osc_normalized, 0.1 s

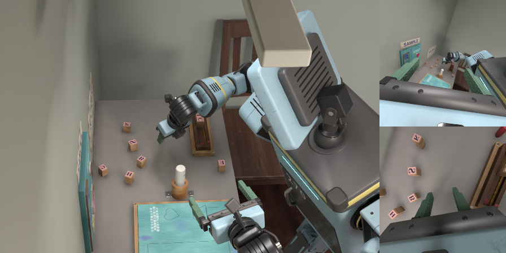R 268 -572 88, 7 -40 -91, -98 -20 1, 47. L 444 64 528, -8 -98 -18, -99 7 8, 110. Base. Camera 937 822 1550, -35 -65 -67, -90 44 4

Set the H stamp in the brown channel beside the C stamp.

[0.167, 0.067, 0.001, 0.004, -0.011, 0.138, 0.14, 0.000, 0.000, 0.000, 0.000, 0.000, 0.000, -1.00, 0.000, 0.000, 0.000]
